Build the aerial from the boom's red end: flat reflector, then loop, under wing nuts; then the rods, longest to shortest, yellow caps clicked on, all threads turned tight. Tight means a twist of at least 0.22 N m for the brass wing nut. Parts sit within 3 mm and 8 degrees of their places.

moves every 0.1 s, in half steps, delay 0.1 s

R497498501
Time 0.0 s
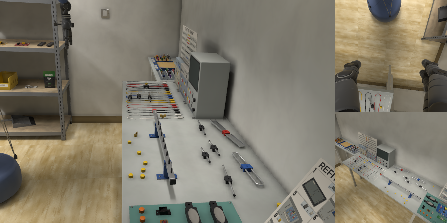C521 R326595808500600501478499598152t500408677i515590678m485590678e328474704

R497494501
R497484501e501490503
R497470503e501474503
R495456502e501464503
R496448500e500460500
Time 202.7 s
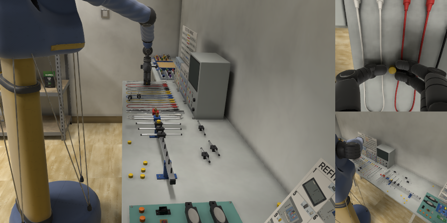C521 R470666824500600500510500401017t500479658i515519659m485519660e470532726

R496498498
hold
hold
hold
Rt500502500i500499500m500499500
Rt500505500i500496500m500495500
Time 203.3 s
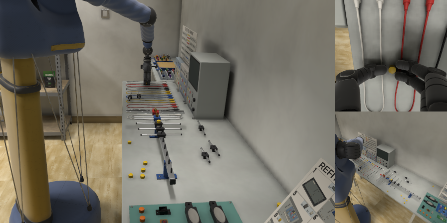C521 R470666824500600500511500401017t500479658i515520660m485520660e470532725

hold
Rt500504500i500495500m500495500
Rt500503500i500495500m500495500
Rt500498500m500500501
Rt500499500i500501500m500499500
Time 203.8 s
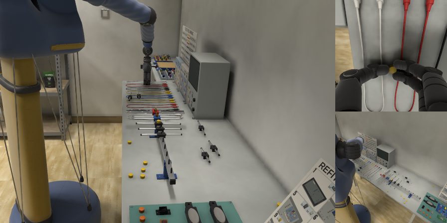C521 R470666824500600500511500401007t500484659i515514660m485514660e470532725

Rt500501499i500500499m500499499
Rt500504498i500499499m500497498
R498494499i500498499
R498486499i500497499
R496476498
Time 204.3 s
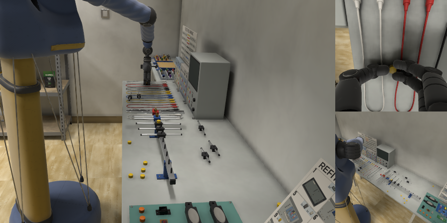C521 R470665824500600500511500401006t500485658i515514659m485513660e470532725

R499466497
R499462497
R498466499
R496480500
hold
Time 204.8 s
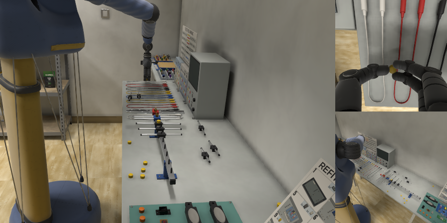C521 R470657824500600500511500401005t500485658i515513659m485513660e474527724

hold
hold
hold
hold
R497496497
hold
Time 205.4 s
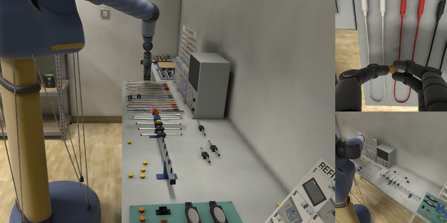C521 R470657824500600500511500401005t500485658i515513659m485513660e474527724

hold
R497486490
R499476476
R506474448
R509478419500502500500
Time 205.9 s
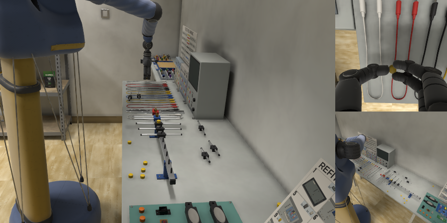C521 R470654820500600500511500401005t500485658i515513659m485513660e479525721

R512482397500504500500
R513484384500506500500
R513486378499508502500
R513486380497510501500
R512488382497512501500
